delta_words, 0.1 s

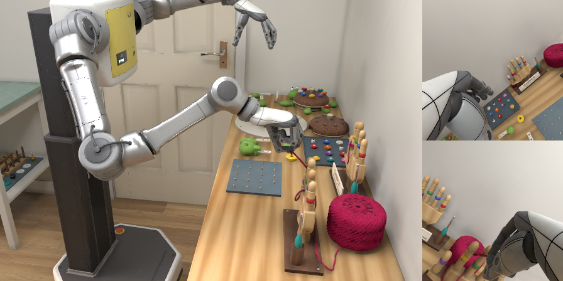R 207 476 937, 35 94 -6, 92 -35 -15, 0, tips 19 45 123, 20 57 124, 7 48 68, -11 47 60. L 141 292 1377, 0 100 0, -98 0 22, 104, tips 9 10 133, 25 -112 135, 6 -113 135, -11 -113 131. Base. Camera 731, 0 43 90, 100 0 0

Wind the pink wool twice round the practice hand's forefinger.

R left 55 down 15 away 9 tipaway 1 tipleft 6 open 1t501510496i502490495m500500500r500500500 L right 0 tipaway 0 B500500500
